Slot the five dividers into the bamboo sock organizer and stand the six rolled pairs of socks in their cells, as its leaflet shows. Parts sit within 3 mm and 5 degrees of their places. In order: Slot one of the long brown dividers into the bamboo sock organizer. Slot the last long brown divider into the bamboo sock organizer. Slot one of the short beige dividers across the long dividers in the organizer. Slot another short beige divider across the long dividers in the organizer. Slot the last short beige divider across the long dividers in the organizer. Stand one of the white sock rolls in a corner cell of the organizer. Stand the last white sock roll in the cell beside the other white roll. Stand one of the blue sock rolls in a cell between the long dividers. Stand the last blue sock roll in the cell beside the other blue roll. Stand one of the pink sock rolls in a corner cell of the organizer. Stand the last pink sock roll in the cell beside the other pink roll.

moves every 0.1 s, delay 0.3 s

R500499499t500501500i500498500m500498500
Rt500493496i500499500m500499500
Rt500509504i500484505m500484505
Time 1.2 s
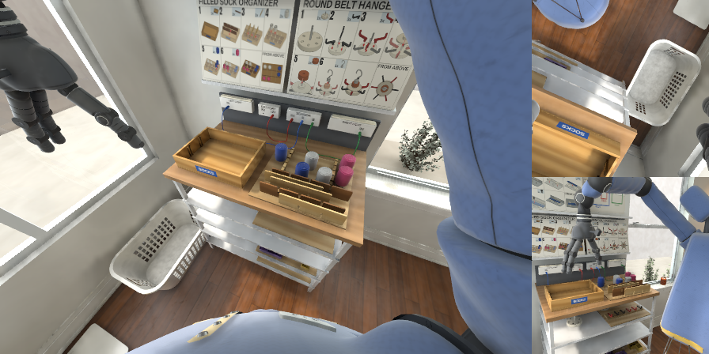C547 R408557326500600500400500499152t500408677i515590678m485590678e518458326

Rt500519507
Ri500484504m500484504
Rt500520506i500484503m500484503
Rt500520505i500484503m500484503
Rt500520504i500484502m500484502
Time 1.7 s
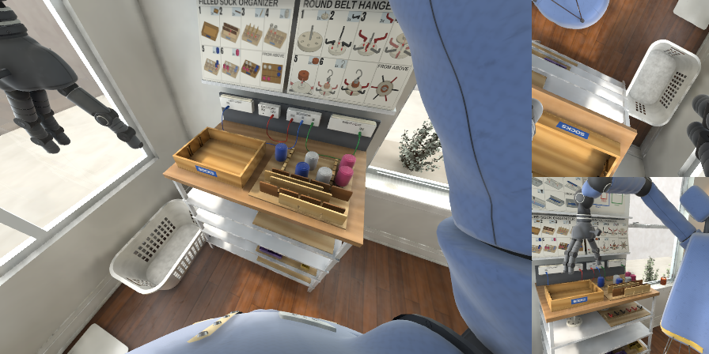C547 R408557326500600499400500499140t500416680i515578682m485578682e518458326

Rt500515502i500484501m500484501
Rt500509500i500484500m500484500
Rt500506500i500484500m500484500
Rt500507499i500484499m500484499
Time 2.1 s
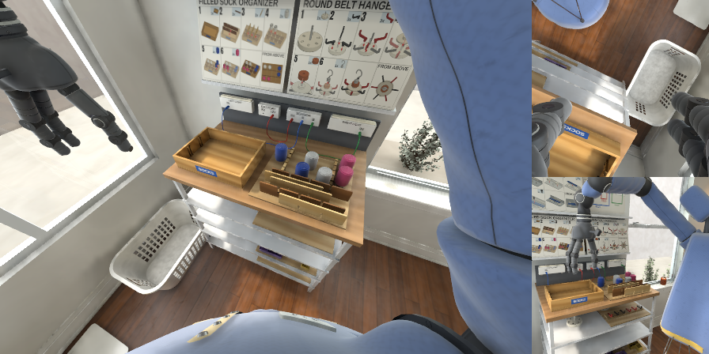C547 R408557326500600499400500499095t500441687i515559686m485559686e518458326

Rt500508499i500485498m500485498
Rt500508499i500489498m500489498
Rt500508498i500492498m500492498
Rt500507498i500494498m500494498
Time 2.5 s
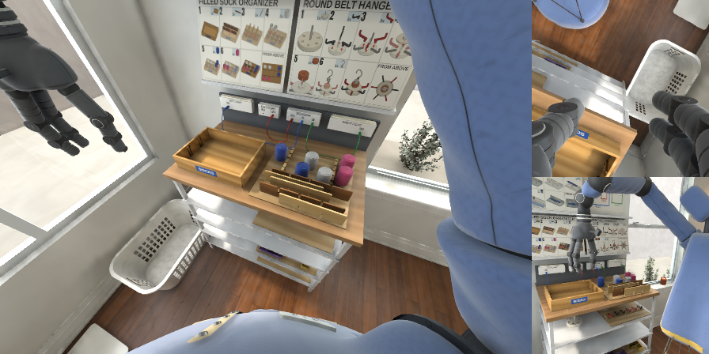C547 R408557326500600499400500499065t500452687i515539686m485539686e518458326

R500498498t500507498i500495498m500495498
Rt500507497i500495497m500495497
Rt500507497i500496497m500496497
R500499498t500507496i500496497m500496497
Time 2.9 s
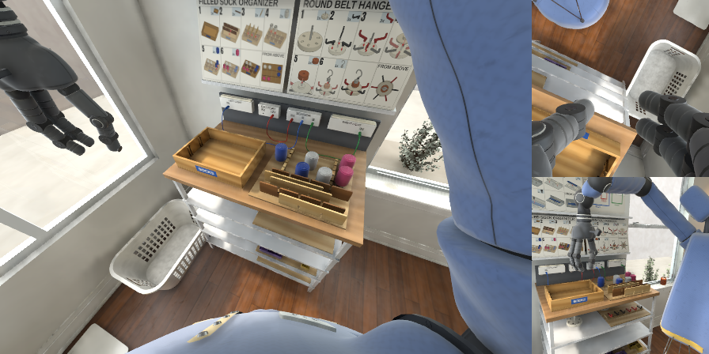C547 R408557326500600499400500499041t500463685i515527683m485527683e518458326

Rt500508496i500497498m500497498
R501499499t500510496i500496499m500496499
R505496499500499500500t500507497e506495497
R512493500500498500500e513487492
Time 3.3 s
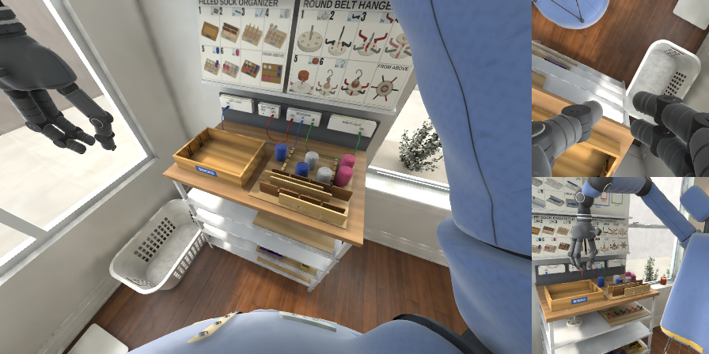C547 R408557326500600499400500499026t500472681i515521679m485521679e518458326

R524493501500495500500e525484493
R535494503500492501500e536488501
R546495505500491501500e547492506
R552496506500490500500e552494507
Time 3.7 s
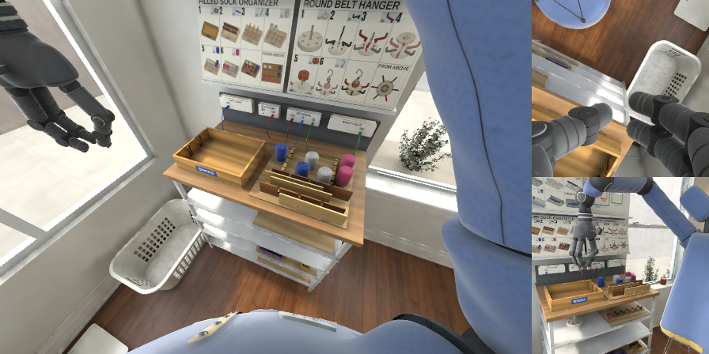C547 R410556326500600499400500498013t500481677i515517678m485517678e521455323

R553498506500489500500e553496506
R552498505500489500500e553497504
R552498505499489500500e553498502
R552499505499489500500e552499499
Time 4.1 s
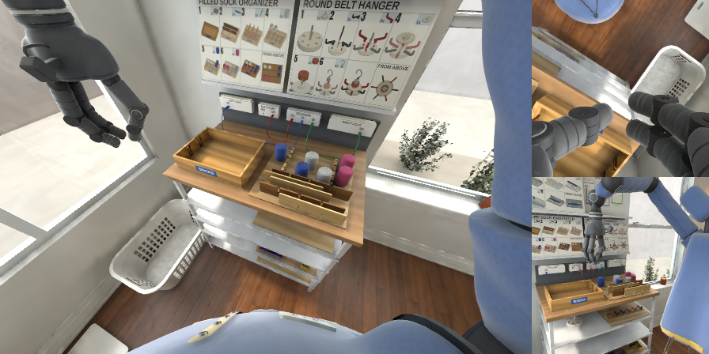C547 R428554328499600500401499484013t500481677i515517678m485517678e540450325

R553499506500489499500
R552499506500489499500
R551499505500489499500
R551499505500489500500e550502490
